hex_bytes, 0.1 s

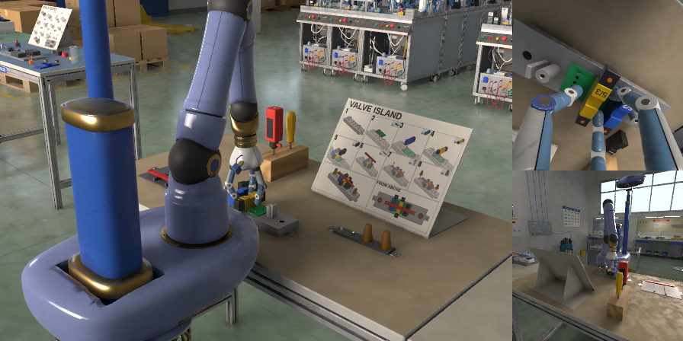R -19 656 1519, 5 100 2, -70 2 72, 42, tips 0 -35 150, 23 13 147, -22 13 147. Base. Camera 716, 0 36 93, 100 0 0

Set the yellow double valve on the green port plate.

800800800800800800B5F8008008008008008007E7807802800800800
